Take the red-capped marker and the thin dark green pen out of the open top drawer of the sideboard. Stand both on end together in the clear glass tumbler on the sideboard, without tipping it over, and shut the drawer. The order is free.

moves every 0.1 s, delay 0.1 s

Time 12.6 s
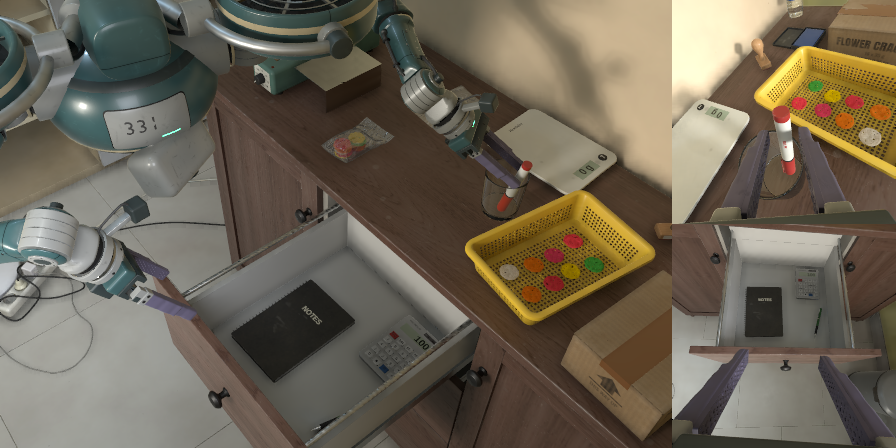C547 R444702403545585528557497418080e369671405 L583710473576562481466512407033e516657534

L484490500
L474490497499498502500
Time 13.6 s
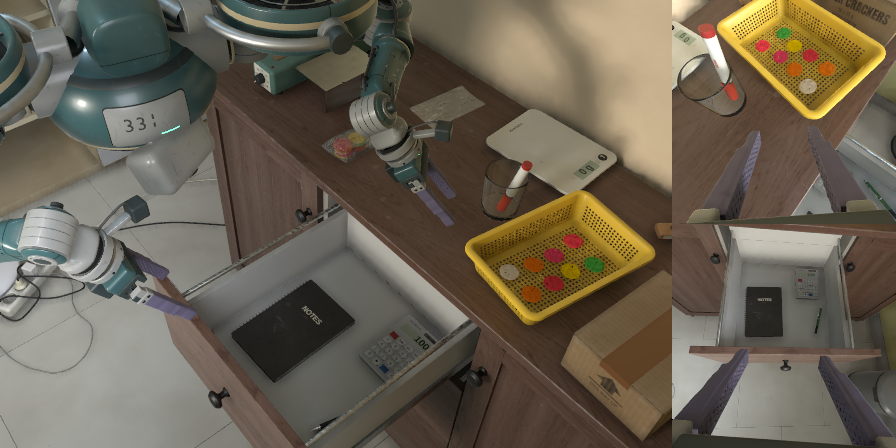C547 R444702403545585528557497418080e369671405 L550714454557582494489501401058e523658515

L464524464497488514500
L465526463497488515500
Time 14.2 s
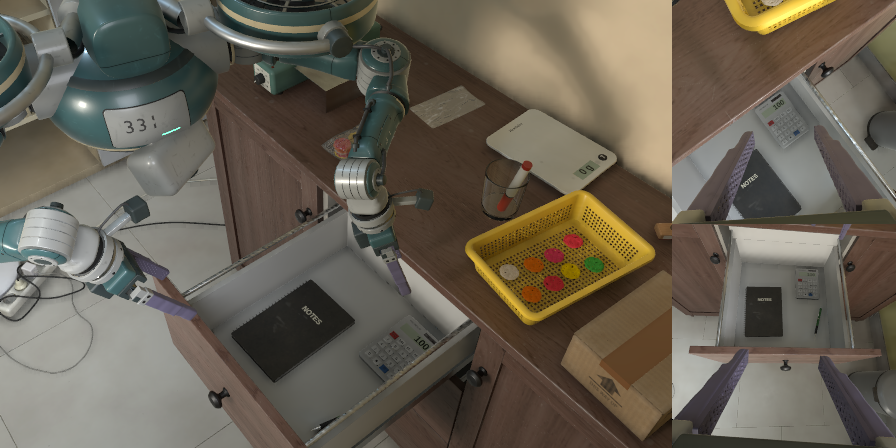C547 R444702403545585528557497418080e369671405 L528730431531595502516497401068e521662486

L470527461497488514500
L473524465497489513500
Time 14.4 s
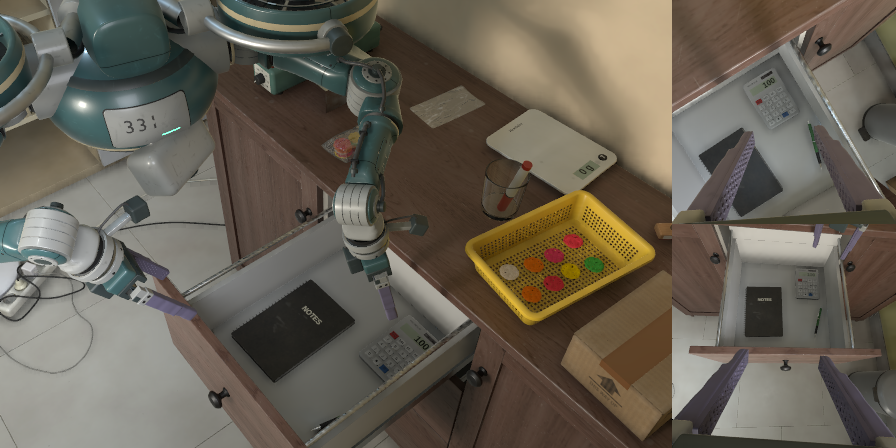C547 R444702403545585528557497418080e369671405 L521736423520598503525498403068e517666477

L478521470497491511500
L484516477498494508500
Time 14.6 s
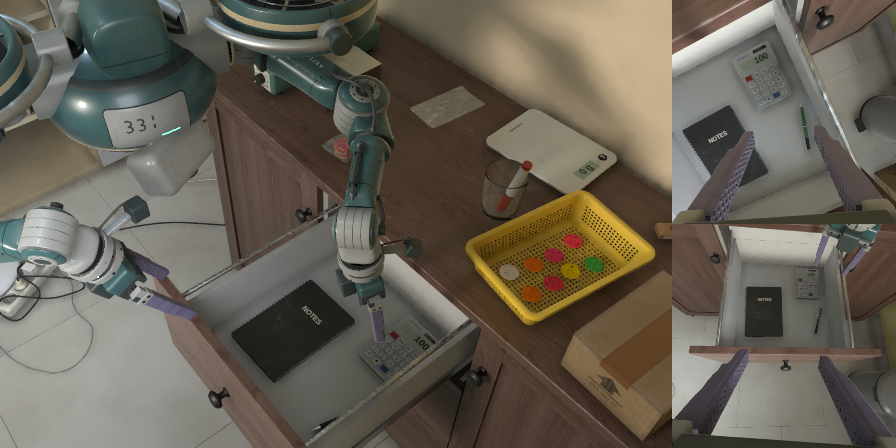C547 R444702403545585528557497418080e369671405 L516741416511599503533499406068e512669470

L489512484498495505500
L494506492
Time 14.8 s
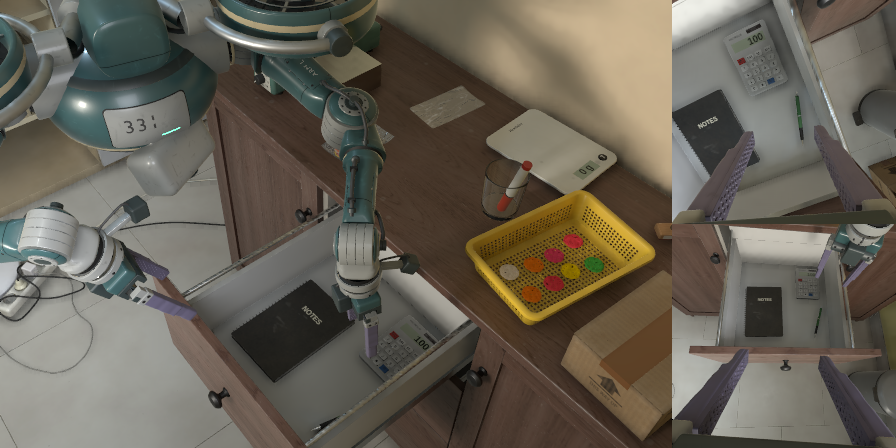C547 R444702403545585528557497418080e369671405 L512744412505600502537500407068e507671465

L498502497499499501500
hold
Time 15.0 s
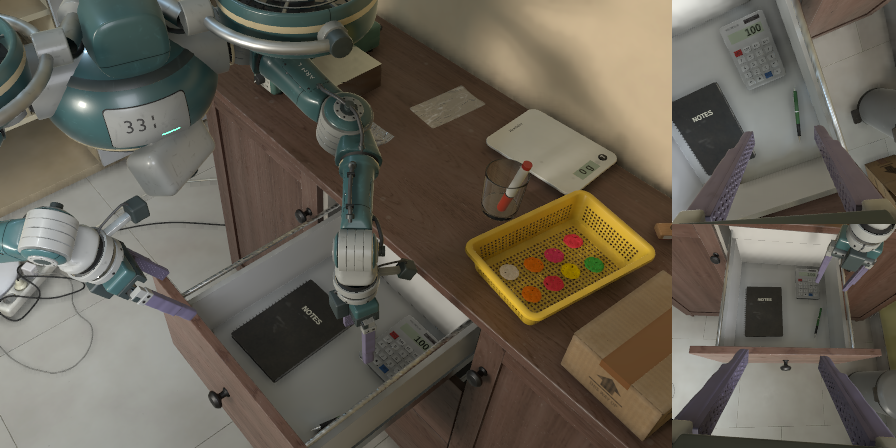C547 R444702403545585528557497418080e369671405 L511745410504600502539500408068e505672463

hold
hold
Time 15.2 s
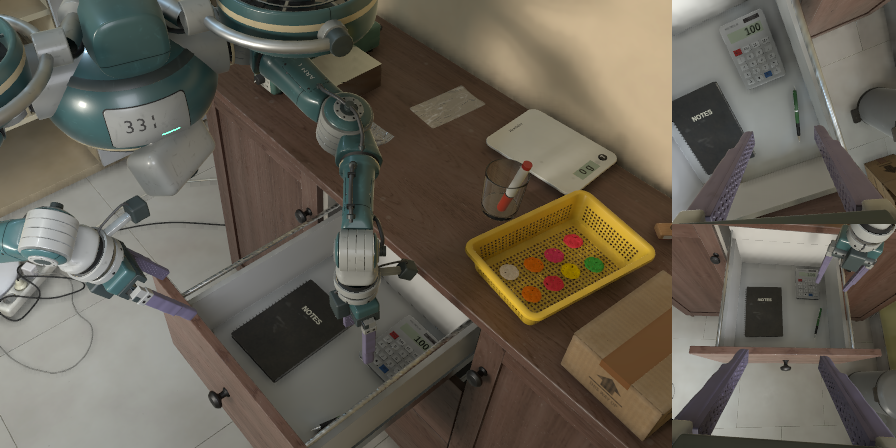C547 R444702403545585528557497418080e369671405 L511745410504600501539500408068e505672463

R500502500 L501501500
R500506500e500507500 L501506500e500503499
R500513500e500514500 L500513500e500511499
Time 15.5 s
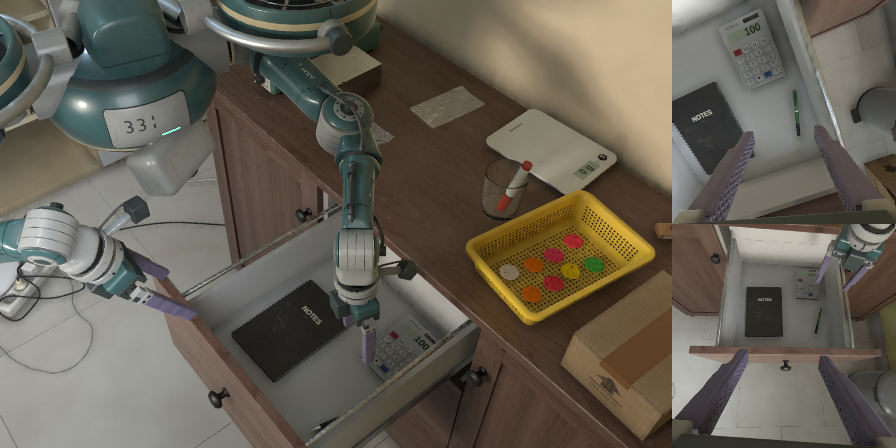C547 R444703403545585528557497418080e369672405 L511746410504600501539500408068e505673463

R500520500e500520500 L500520500e500518500
R500525500e499523500 L500525500e499523499
